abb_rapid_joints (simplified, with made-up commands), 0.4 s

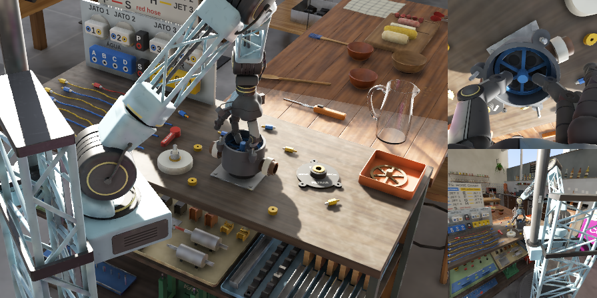R joints 14 38 46 119 -44 41 -30, 580 217 934, 2 -1 -100, -1 100 -1, 36, tips 0 -30 176, 30 112 166, 0 29 178, -30 114 166. Torso joints 519. Base. Camera -321 -1158 2010, 43 71 -56, 87 -50 4
MoveAbsJ [14.1,37.6,46.3,119.1,-43.9,40.9,-29.6], v10, fine, tool0;
g_MoveTo 35.6;
Set_thumb [0.0,-30.2,175.8];
Set_index [30.3,112.2,166.3];
Set_middle [0.0,28.7,178.1];
Set_ring [-30.3,113.6,165.9];
Set_torso [519.1];
Set_base [0.0,0.0,0.0];

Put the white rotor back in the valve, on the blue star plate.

MoveAbsJ [16.8,35.5,49.9,118.7,-41.4,43.8,-31.5], v80, fine, tool0;
g_MoveTo 10.5;
Set_thumb [0.0,-22.9,173.8];
Set_index [30.3,119.1,161.8];
Set_middle [0.0,17.6,175.1];
Set_ring [-30.3,120.9,160.4];
Set_base [0.0,0.1,0.0];
